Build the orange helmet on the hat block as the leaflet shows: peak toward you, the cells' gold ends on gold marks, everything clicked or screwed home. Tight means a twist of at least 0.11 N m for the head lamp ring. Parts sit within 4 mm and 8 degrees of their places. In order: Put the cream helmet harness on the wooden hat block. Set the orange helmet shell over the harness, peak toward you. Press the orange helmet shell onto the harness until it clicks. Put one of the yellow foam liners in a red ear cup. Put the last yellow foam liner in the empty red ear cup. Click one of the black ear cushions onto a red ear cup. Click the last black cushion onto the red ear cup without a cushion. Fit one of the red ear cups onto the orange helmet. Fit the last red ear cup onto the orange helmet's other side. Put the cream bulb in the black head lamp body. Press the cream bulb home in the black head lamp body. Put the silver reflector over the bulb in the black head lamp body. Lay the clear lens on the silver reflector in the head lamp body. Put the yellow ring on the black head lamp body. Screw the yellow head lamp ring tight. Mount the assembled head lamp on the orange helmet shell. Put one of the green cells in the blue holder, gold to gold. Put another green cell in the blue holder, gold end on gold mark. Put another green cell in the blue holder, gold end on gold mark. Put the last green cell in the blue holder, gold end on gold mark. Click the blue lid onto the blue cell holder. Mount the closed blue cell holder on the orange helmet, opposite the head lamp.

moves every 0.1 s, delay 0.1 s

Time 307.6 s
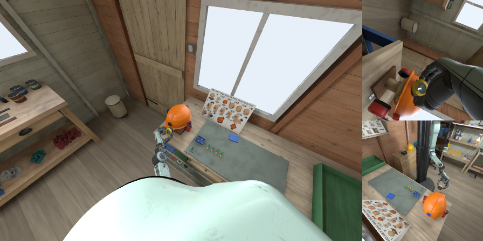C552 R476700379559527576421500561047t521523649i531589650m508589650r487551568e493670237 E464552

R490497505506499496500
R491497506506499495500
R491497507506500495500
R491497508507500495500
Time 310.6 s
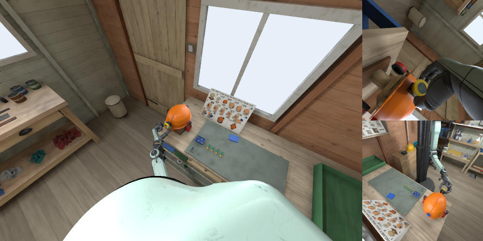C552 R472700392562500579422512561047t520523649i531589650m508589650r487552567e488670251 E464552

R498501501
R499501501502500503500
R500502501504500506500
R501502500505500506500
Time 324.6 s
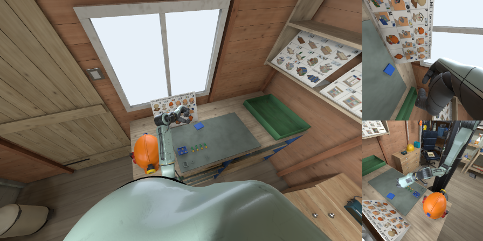C552 R516670388583556507488506599008t523537629i524575631m508552589r487548580e486664275 E464552

B505499480
B504499484
R499499499500499500500 B503499488
B502499493
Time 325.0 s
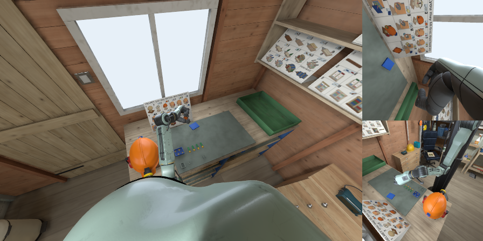C552 R516670388583555507488506599008t523537629i524575631m508552589r487548580e486664275 E464552

hold
hold
hold
hold
R502503499500502502500 B500500500
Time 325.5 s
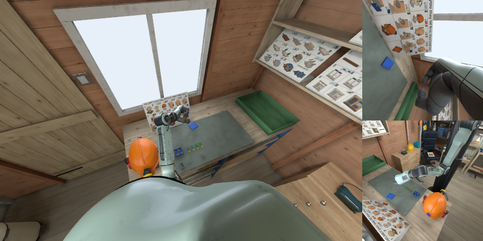C552 R516670388583555507487506599008t523537629i524575631m508552589r487548580e486664275 E464552

R505507498499506504500
R509513497499510508500
R512519497499514511500
R515525495499518514500
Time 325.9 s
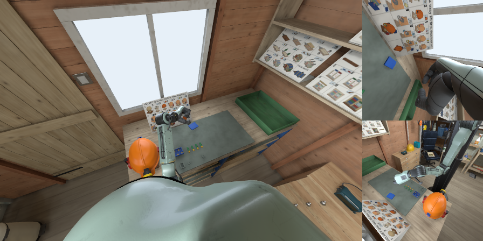C552 R518673387579561500496506600008t523537629i524575631m508552589r487548580e487664277 E464552

R518528494499520516500
R519529493500521516500
R519528493502522516500
R519529492504522516500
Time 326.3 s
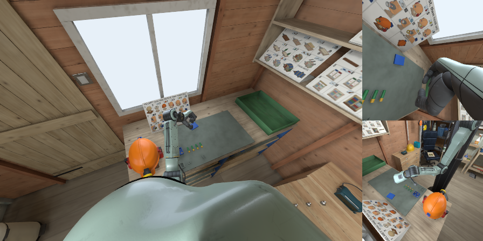C552 R525686383560577478524509597008t523537629i524575631m508552589r487548580e490661283 E464552

R519529492505521516500
R519529491506521515500
R519529490507521515500
R519530490508521514500
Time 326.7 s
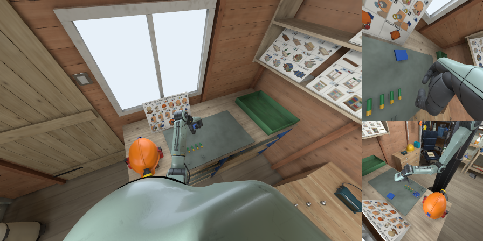C552 R532700379530590469553511584008t523537629i524575631m508552589r487548580e495661285 E464552

R519530490509522513500
R518530490511522512500
R517530490511522511500
R515531490512521510500
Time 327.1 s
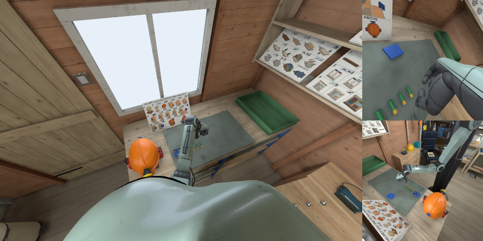C552 R538712375504597475573514567008t523537629i524575631m508552589r487548580e500662281 E464552

R513531491512520509500
R510529491510517507500
R507524494508513505500
R504518496505508503500
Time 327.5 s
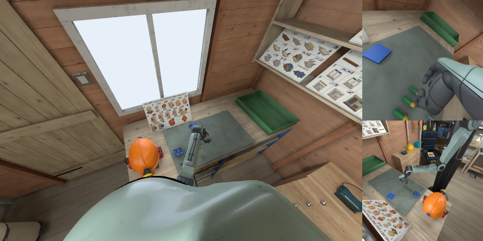C552 R544728371483598497590517541008t523537629i524575631m508552589r487548580e502664275 E464552

R502511499503504501500
R501505500
hold
hold
